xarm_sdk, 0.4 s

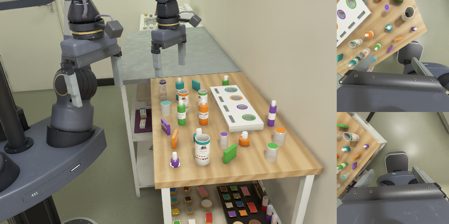R 373 55 310, 0 0 -100, 0 -100 0, 110. L 345 360 263, 0 0 -100, 0 -100 0, 110. Base. Camera 856 -309 564, -55 69 -48, 80 60 -5
right.set_servo_cartesian([372.9, 55.5, 310.0, 180.0, 0.1, 0.0])
right.set_gripper_position(850)
left.set_servo_cartesian([344.5, 359.8, 263.2, 179.9, 0.1, 0.0])
left.set_gripper_position(850)
base.move(0.0, 0.0, 0.0)

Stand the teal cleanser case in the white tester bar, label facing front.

right.set_servo_cartesian([373.3, 55.9, 309.5, 180.0, 0.1, 0.0])
left.set_servo_cartesian([344.9, 360.4, 262.9, 179.9, 0.1, 0.0])
base.move(2.8, 93.1, -10.2)
